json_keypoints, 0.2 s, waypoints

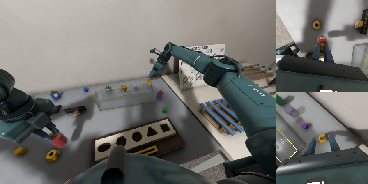R 685 -219 113, 25 41 -88, 87 -50 1, 42. L 307 251 143, -1 0 -100, 92 -39 -1, 14. Base. Camera 112 -15 460, 74 -14 -66, -18 -98 0
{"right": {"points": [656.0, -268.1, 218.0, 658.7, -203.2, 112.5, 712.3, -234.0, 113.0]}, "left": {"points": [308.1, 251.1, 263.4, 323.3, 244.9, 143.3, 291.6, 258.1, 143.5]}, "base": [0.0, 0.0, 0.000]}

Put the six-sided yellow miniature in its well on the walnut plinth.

{"right": {"points": [655.9, -268.4, 218.0, 658.6, -203.3, 112.6, 712.2, -234.1, 113.1]}, "left": {"points": [309.4, 220.9, 268.5, 319.2, 218.9, 148.5, 299.5, 223.3, 148.5]}}
